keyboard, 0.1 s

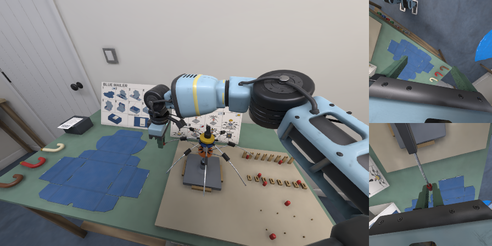R -96 373 367, -6 100 0, -17 -1 -99, 11. L -513 67 79, 0 100 0, -98 0 -21, 110. Base. Head -12 36. Camera 1359, 0 59 81, 100 0 0

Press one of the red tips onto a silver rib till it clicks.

R> x6
